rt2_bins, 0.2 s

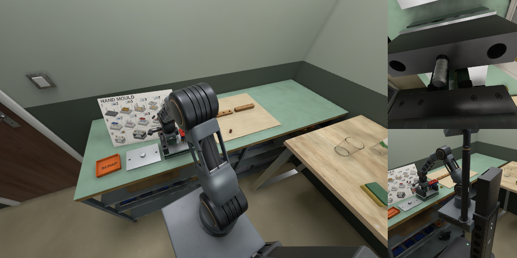R 481 29 76, -1 1 -100, 99 -16 -1, 17. Base. Head -28 48. Camera 9 129 696, 59 -31 -74, -47 -88 0

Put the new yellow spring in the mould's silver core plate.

0 128 128 128 128 127 128 164 128 128 128 128 128
